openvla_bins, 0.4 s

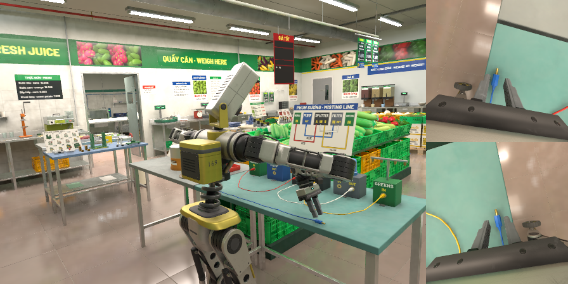R 450 308 1219, 32 93 -19, -76 14 -63, 30. L -3 253 1756, -22 86 45, 77 -13 63, 31. Base. Camera 552, -5 -99 -15

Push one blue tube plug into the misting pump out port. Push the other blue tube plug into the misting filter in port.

129 146 130 128 128 128 71 129 146 130 128 126 128 71 128 128 128
